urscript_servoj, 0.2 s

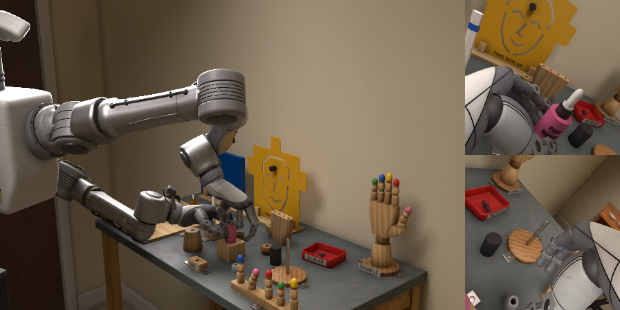R joints 58 104 -82 129 -120 88 -41, 344 -526 932, -1 -1 -100, -3 -100 1, 50, tips 13 18 134, 26 84 135, 7 84 135, -11 44 71. L joints 53 -13 -91 71 -22 -44 160, 422 -455 893, -7 -90 -43, -100 8 0, 24, tips 15 -29 134, 28 -68 135, 7 -69 135, -11 -47 60. Torso joints 739. Base. Camera -908 -1233 1521, 84 48 -25, 49 -87 -2
servoj([1.0143, 1.8129, -1.4394, 2.2517, -2.1027, 1.5401, -0.7240]) # right
rq_move(131) # right
set_thumb([0.013, 0.018, 0.134]) # right
set_index([0.026, 0.084, 0.135]) # right
set_middle([0.007, 0.084, 0.135]) # right
set_ring([-0.011, 0.044, 0.071]) # right
servoj([0.9313, -0.2265, -1.5910, 1.2331, -0.3810, -0.7621, 2.7949]) # left
rq_move(196) # left
set_thumb([0.015, -0.029, 0.134]) # left
set_index([0.028, -0.068, 0.135]) # left
set_middle([0.007, -0.069, 0.135]) # left
set_ring([-0.011, -0.047, 0.060]) # left
set_torso([0.739])
set_base([0.000, 0.000, 0.0000])

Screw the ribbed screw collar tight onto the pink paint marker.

servoj([0.9247, 1.8068, -1.4846, 2.2913, -2.3279, 1.3625, -0.8320]) # right
set_thumb([0.013, 0.017, 0.134]) # right
servoj([0.9295, -0.2275, -1.5905, 1.2302, -0.3876, -0.7602, 2.7982]) # left
rq_move(231) # left
set_thumb([0.014, -0.073, 0.113]) # left
set_index([0.022, -0.042, 0.123]) # left
set_middle([0.006, -0.049, 0.126]) # left
